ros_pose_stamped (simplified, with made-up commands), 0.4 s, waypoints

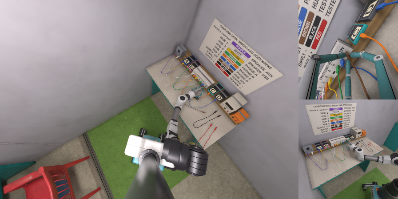R 682 -376 59, 70 -68 -20, -14 13 -98, 15, tips 0 -14 199, 12 7 199, -12 7 199. Base. Camera 30 8 1141, 35 9 -93, 24 -97 0
pose: {position: {x: 0.6815, y: -0.3756, z: 0.0586}, orientation: {x: -0.303, y: 0.712, z: -0.584, w: 0.245}}
gripper: {position: 0.0149}
thumb: {thumb_x: 0.0000, thumb_y: -0.0136, thumb_z: 0.1990}
index: {index_x: 0.0120, index_y: 0.0072, index_z: 0.1990}
middle: {middle_x: -0.0122, middle_y: 0.0069, middle_z: 0.1989}
base: {forward: 0.0000, left: 0.0000, turn_left: 0.000}

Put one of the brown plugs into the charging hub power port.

pose: {position: {x: 0.6816, y: -0.3758, z: 0.0584}, orientation: {x: -0.303, y: 0.712, z: -0.584, w: 0.245}}
gripper: {position: 0.0000}
thumb: {thumb_x: 0.0000, thumb_y: -0.0049, thumb_z: 0.1997}
index: {index_x: 0.0042, index_y: 0.0026, index_z: 0.1998}
middle: {middle_x: -0.0050, middle_y: 0.0031, middle_z: 0.1997}
base: {forward: -0.0003, left: 0.0004, turn_left: 0.000}
